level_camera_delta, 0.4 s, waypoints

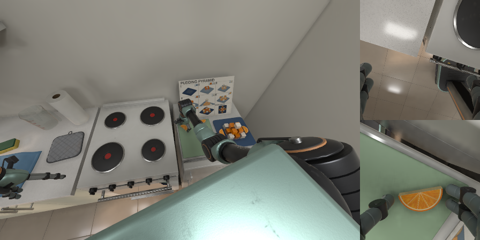R 32 761 492, 0 100 0, -61 1 79, 71, tips 0 -45 146, 12 43 146, -12 44 146. L -566 547 75, 0 100 0, 91 0 41, 126, tips 0 75 145, 12 -74 147, -12 -74 147. Base. Head -24 54. Camera 790, 0 81 59, 100 0 0

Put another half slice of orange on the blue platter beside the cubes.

R500504500500500500491t500505500i500495500m500495500 L500500500500500500500 B500500500
